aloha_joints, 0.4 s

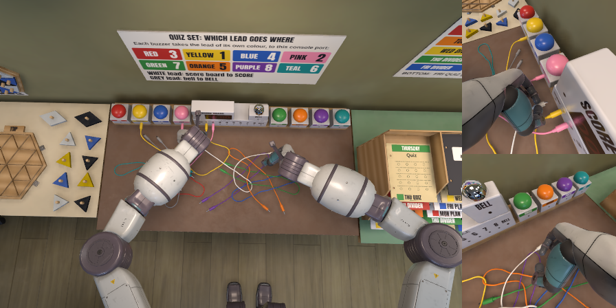R joints 102 30 -99 90 65 -67 127, 790 -13 80, -4 53 -85, 57 -68 -45, 10, tips 24 37 133, 26 80 136, 9 54 92. L joints 96 40 -90 74 62 -72 138, 893 286 53, 30 -42 -85, -3 -90 43, 0, tips 26 -46 133, 28 -71 135, 9 -56 78. Torso joints 492. Base. Camera 550 147 1236, 22 0 -98, 3 -100 1
[1.669, 0.694, -1.574, 1.288, 1.074, -1.259, 2.413, 0.00, 0.026, -0.046, 0.133, 0.028, -0.071, 0.135, 0.009, -0.056, 0.078, 1.785, 0.526, -1.735, 1.572, 1.132, -1.175, 2.210, 0.08, 0.024, 0.037, 0.133, 0.026, 0.080, 0.136, 0.009, 0.054, 0.092, 0.492, 0.000, 0.000, 0.000]

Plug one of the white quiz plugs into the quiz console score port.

[1.687, 0.627, -1.595, 1.207, 1.046, -1.328, 2.412, 0.00, 0.026, -0.054, 0.129, 0.029, -0.061, 0.130, 0.009, -0.056, 0.078, 1.785, 0.526, -1.735, 1.573, 1.132, -1.175, 2.211, 0.09, 0.024, 0.037, 0.133, 0.026, 0.080, 0.136, 0.009, 0.054, 0.093, 0.492, 0.000, 0.000, 0.000]
